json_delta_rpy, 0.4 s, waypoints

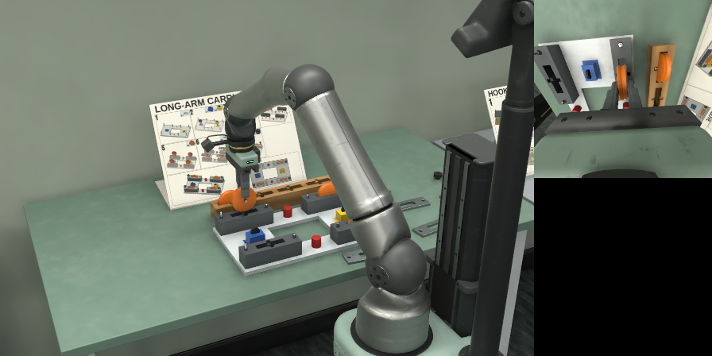R 139 -554 120, 0 0 -100, 0 -100 0, 15. Base. Camera 704 950 959, -35 -82 -45, -92 40 -3

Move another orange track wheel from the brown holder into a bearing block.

{"arm": {"position": {"x": 0.7, "y": -0.1, "z": -24.5}, "grip": 0.00}, "base": {"forward": 0.1, "left": 0.0, "turn_left": 0.0}}
